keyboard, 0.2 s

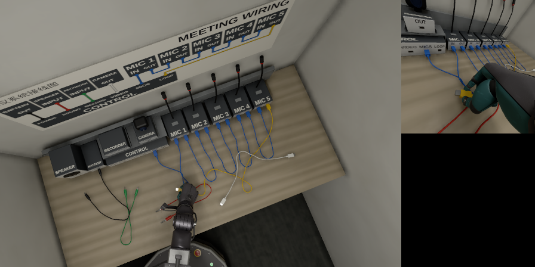R -92 1340 -15, -31 95 8, 46 8 88, 0, tips 10 33 121, 18 58 121, 7 32 76, -8 29 71, -16 29 62. Base. Camera 1404, 0 98 18, 100 0 0

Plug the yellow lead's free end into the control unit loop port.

> d7 s14 q8
